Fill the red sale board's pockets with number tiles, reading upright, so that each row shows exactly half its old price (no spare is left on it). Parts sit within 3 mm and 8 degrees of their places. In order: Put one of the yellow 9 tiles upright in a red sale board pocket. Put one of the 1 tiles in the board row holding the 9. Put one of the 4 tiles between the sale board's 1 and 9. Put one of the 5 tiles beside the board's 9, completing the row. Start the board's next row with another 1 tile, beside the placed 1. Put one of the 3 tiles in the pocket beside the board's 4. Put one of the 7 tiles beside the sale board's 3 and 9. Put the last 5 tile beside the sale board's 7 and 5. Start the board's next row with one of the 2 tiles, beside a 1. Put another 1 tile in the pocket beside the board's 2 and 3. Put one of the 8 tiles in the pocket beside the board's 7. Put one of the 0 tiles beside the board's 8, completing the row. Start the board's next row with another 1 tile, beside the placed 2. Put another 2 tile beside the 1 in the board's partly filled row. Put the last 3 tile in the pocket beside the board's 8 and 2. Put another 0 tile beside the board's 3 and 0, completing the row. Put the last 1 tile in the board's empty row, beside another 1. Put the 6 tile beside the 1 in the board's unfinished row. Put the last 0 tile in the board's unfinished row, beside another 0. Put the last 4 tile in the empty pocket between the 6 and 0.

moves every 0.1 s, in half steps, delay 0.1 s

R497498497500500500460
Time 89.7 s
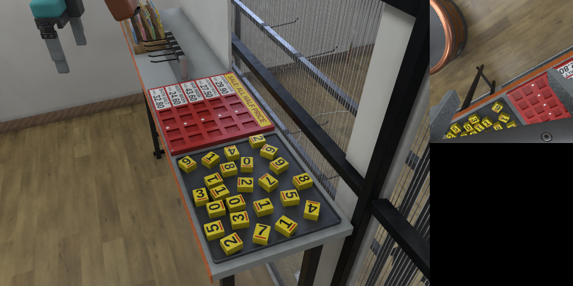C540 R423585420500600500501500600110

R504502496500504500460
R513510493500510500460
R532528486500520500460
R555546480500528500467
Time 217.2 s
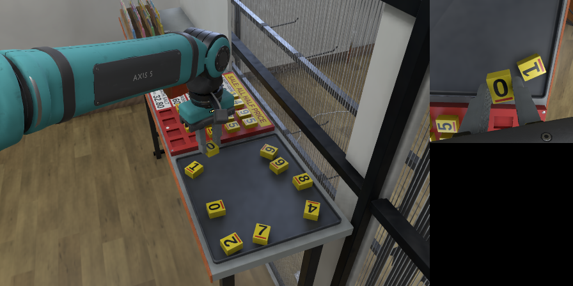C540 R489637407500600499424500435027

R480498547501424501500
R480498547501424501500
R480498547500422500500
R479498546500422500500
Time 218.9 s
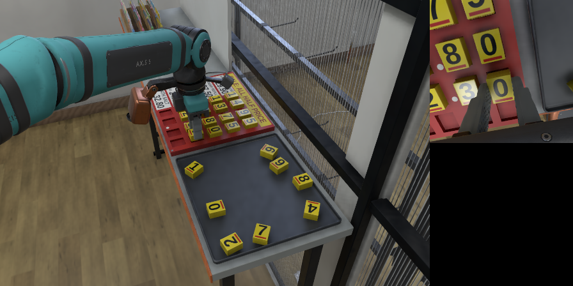C540 R481645427500600500531500405027

R497510500500498500500
R499508499
R499506499
hold
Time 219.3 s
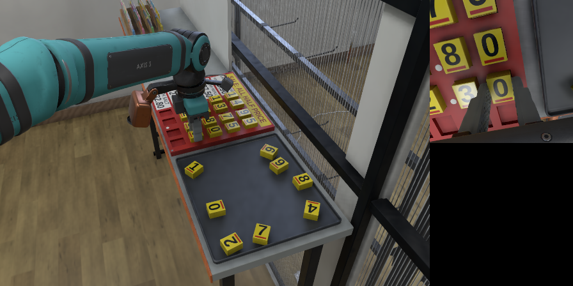C540 R481647428500600500532500405027

hold
hold
R499500499500500500510
R499500499500500500505
hold
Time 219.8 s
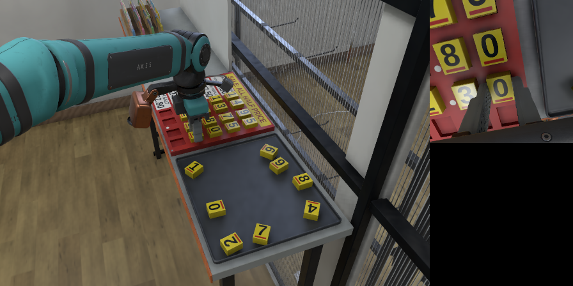C540 R481647428500600500532499405036

hold
R497488497
R497472497
R497460494500506500500
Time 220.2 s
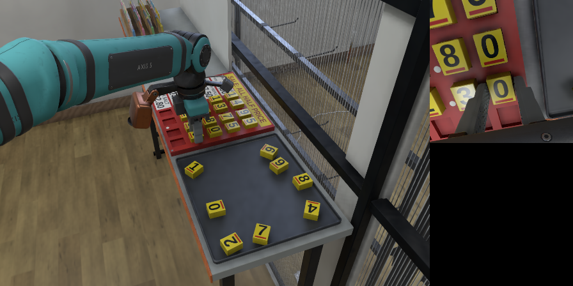C540 R481646428500600500532499405032

R498456487500514500500
R498462473500530500511
R497470453500548500500
R495482438500562500500
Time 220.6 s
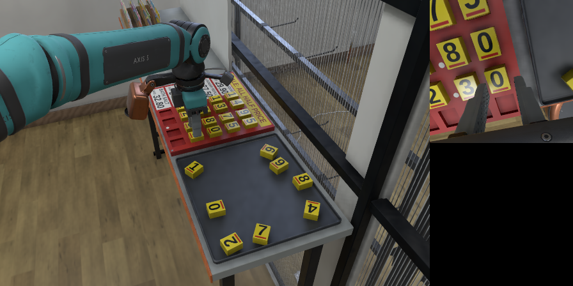C540 R481640425500600499521499402043

R498490429500570500500
R498498426500572500500
R498500426501572499500
R496504428501570499500
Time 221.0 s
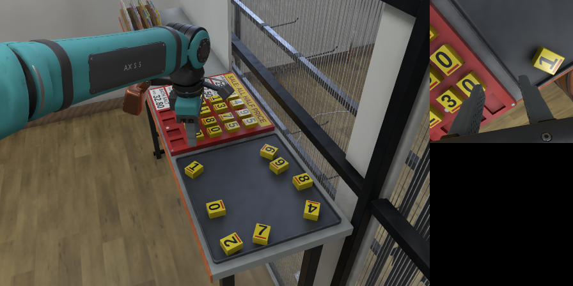C540 R481639413500600499478499402043

R495512429500570500500
R495516438500564500500
R497518453500554500500
R498512470500536500500
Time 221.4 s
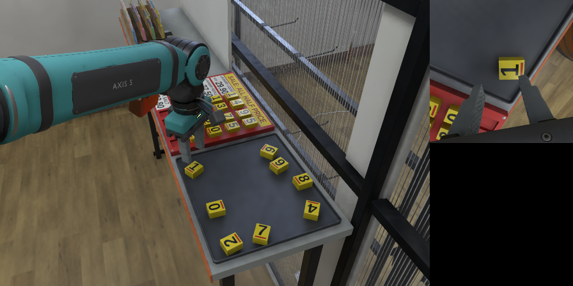C540 R481641401500600500440500420043

R500506486500518500500
hold
hold
hold
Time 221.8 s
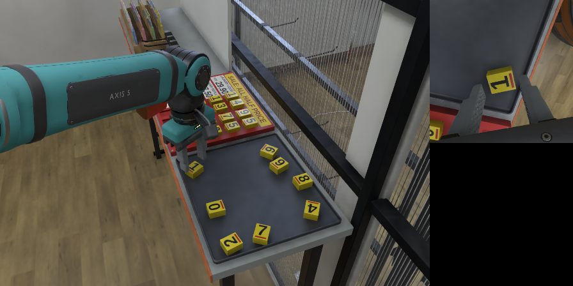C540 R481643399500600500431500427043

R496512499
R496524499
R496530499
R499522499
R499512499
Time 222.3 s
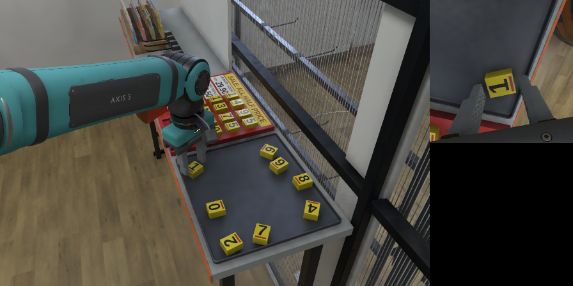C540 R480647399500600500431500427043

hold
hold
R499496499500500500460
R499496499500500500460
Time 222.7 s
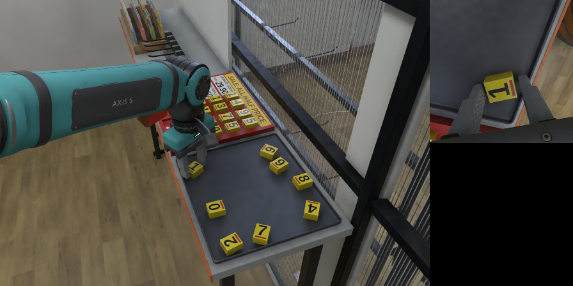C540 R480648399500600500431500427043

R499498499500500500460
R499498499500500500490
R499498499500500500490
R499498499500500500490
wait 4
R499478499
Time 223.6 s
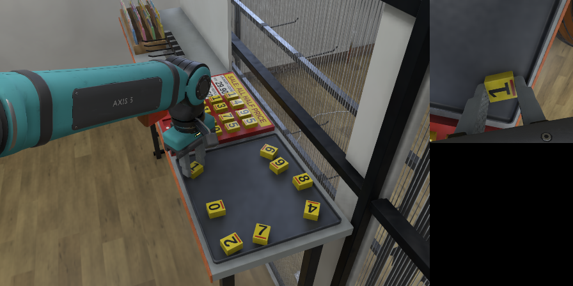C540 R480648399500600499431499427033

R499460499
R496444504501502499500
R492446514501504499500
R483458542500512500500
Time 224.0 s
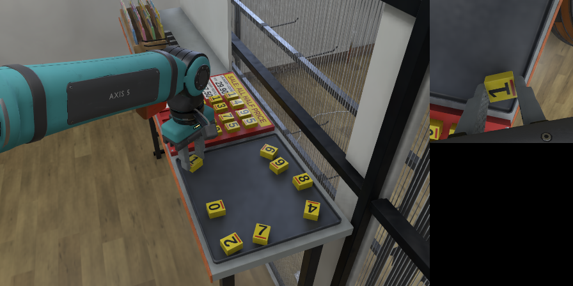C540 R480640400500600500431500428033

R474472569500518500500
R465486593500524500500
R459494605500524500500
R457496607501526501500
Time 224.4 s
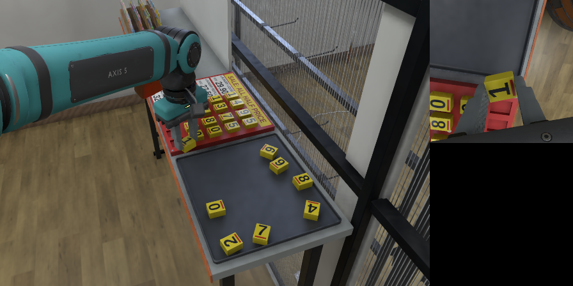C540 R475637414500600499422500438033

R457498607501526501500
R458498609503526500500
R458498609501526499500
R457500610501526499500
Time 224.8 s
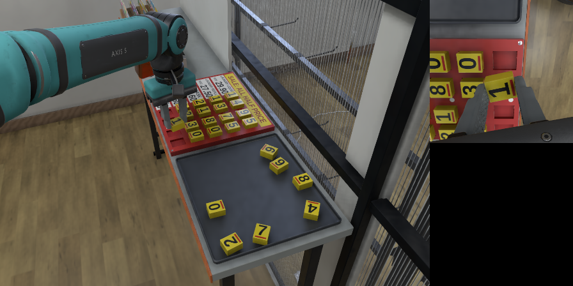C540 R467637434500600499413500451033

R458506609500526500500
R462518599501524501500
R467526584501522501500
R476530554503516500500
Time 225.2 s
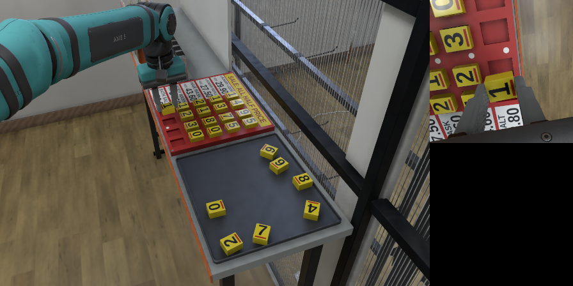C540 R460640452500600499406499465033

R487528529
R496518507
R499506499500500500500
hold
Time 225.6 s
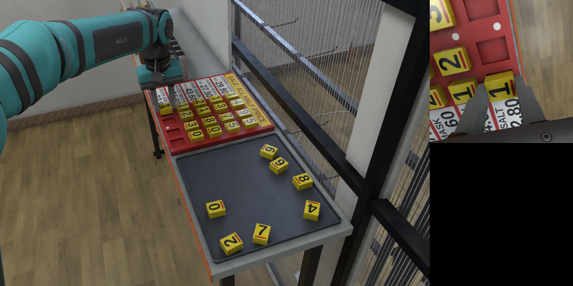C540 R459644456500600500405500469033

R499498499
hold
hold
hold
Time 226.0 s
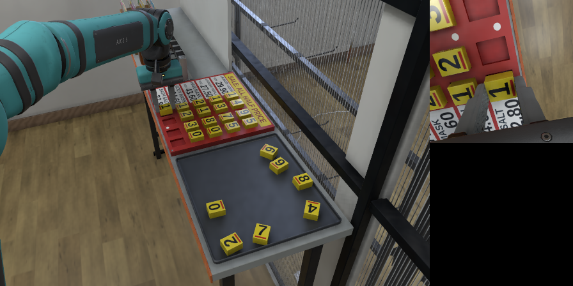C540 R459644456500600500405500469033

R499500499
R497504500
R497508500
R497508500
R499508499
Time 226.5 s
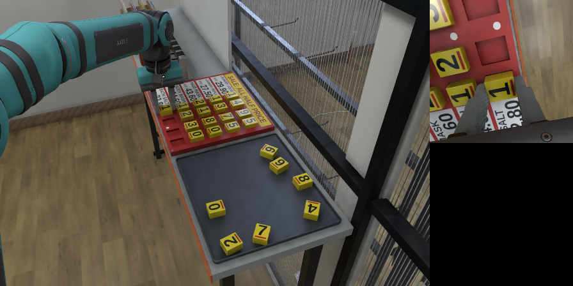C540 R459646456500600500405500469033

R499506499
hold
R499500499
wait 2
R499498499500502500510
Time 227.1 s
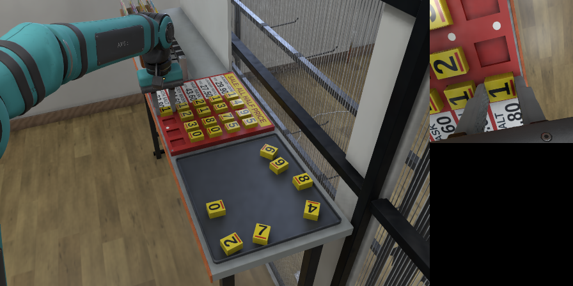C540 R459647456500600500405500469033

R499498499500502500505
hold
hold
R499488499
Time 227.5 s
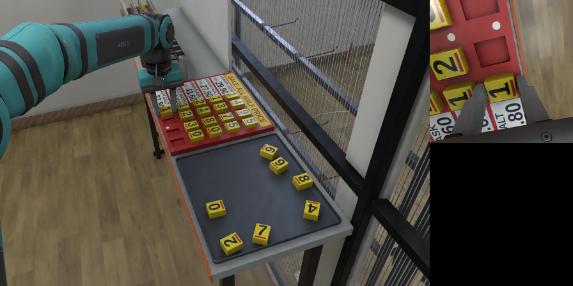C540 R459647456500600500405499469038

R499474499
R504462493501498499500
R517456485500494500500
R540460469500486500500
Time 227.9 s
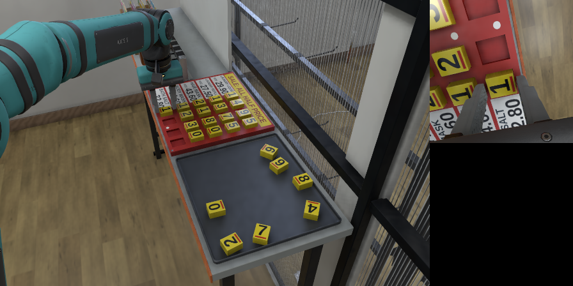C540 R459643456500600500405500469038

R569470450500478500500
R594482432500472500500
R607492422500470500500
R611496420500470500500
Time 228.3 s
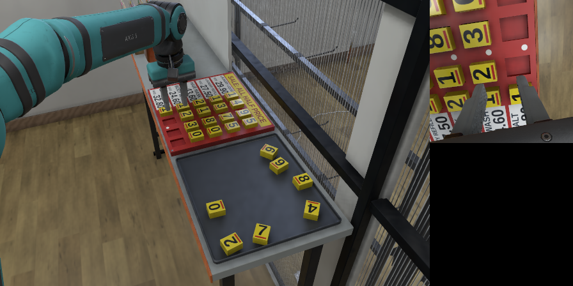C540 R472638447499600500410499456038

R611498420500470500500
R611496420500470497500
R611496420500470497500
R611498420499470499500
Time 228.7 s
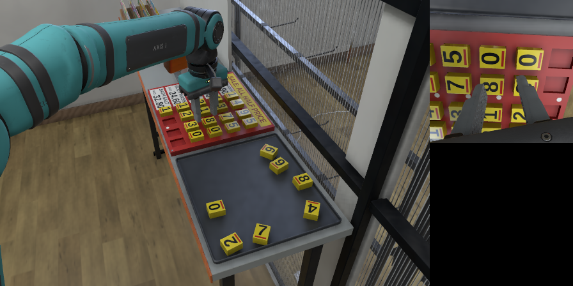C540 R493639434499600500420500440038

R611500420499470499500
R612506422499468499500
R609512422500468500500
R594516432500472500500
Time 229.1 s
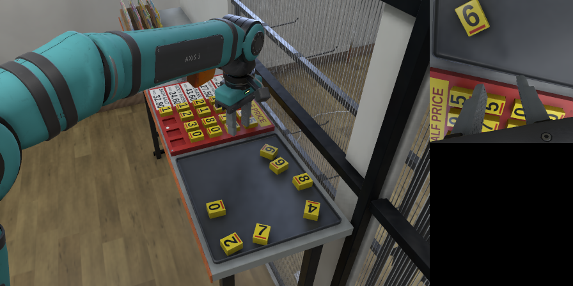C540 R513639420500600500433500426038

R571518448499478499500
R540512469500486497500
R517506485
hold
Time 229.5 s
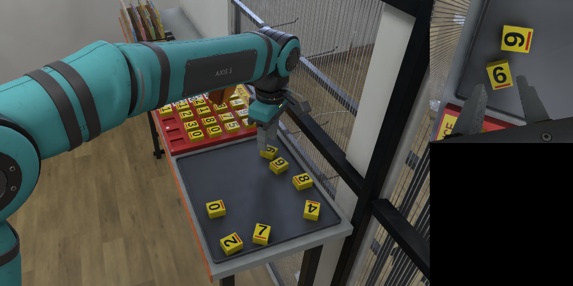C540 R525643412500600500444500417038

hold
R499496499
hold
R499504499
R497518500
R497526500
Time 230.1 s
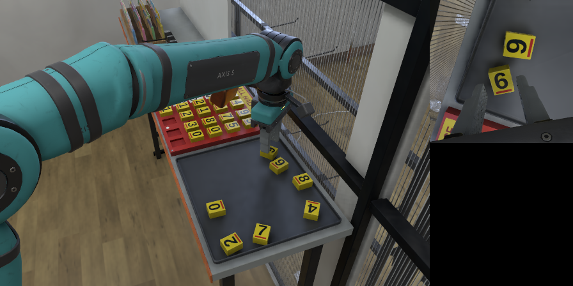C540 R525643412500600500444500417038

R499524499
R499514499
hold
hold
